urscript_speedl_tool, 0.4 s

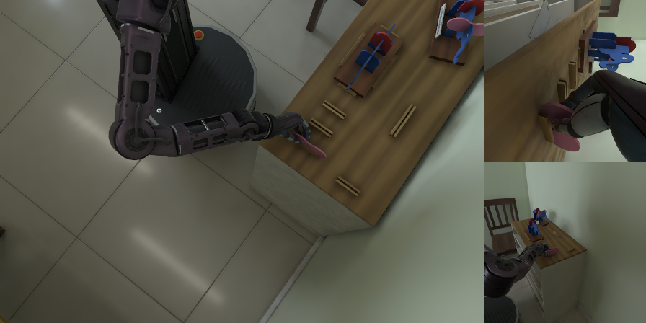R 169 1117 301, 59 68 -44, 60 0 80, 1, tips 12 31 105, 18 44 106, 3 45 105, -11 43 103, -23 44 92. Base. Camera 1948, 1 98 21, 100 -1 0

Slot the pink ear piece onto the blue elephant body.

speedl(in_tool([-0.040, 0.000, -0.037, 0.00, 0.00, 0.00]), a=5)
rq_move(255)
set_thumb([0.000, 0.000, 0.000])
set_index([0.000, 0.000, 0.000])
set_middle([0.000, 0.000, 0.000])
set_ring([0.002, 0.003, -0.001])
set_little([0.000, 0.000, 0.000])
set_base([0.000, 0.000, 0.000])
